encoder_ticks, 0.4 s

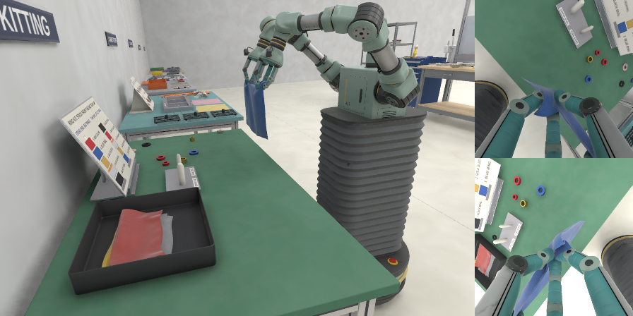R joints 136 14 -117 79 -91 88 31, 588 -69 328, 42 0 -91, -91 1 -42, 1, tips 0 -8 148, 7 6 148, -7 6 148. L joints 137 17 -119 82 -91 86 30, 589 94 328, 43 0 -90, 90 -1 43, 0, tips 0 8 148, 6 -6 148, -5 -4 149. Torso joints 315. Base. Camera 928 1192 481, -19 -91 -37, -97 23 -5
3599,2208,714,2950,1014,3049,2406,1,0,-8,148,7,6,148,-7,6,148,3610,2246,699,2980,1015,3032,2386,0,0,8,148,6,-6,148,-5,-4,149,315,0,0,2048

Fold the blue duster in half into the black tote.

3599,2206,714,2947,1015,3051,2403,17,0,12,136,-16,-9,131,17,-9,130,3610,2245,700,2974,1018,3036,2380,21,0,-13,136,-16,10,131,20,12,130,315,0,0,2048
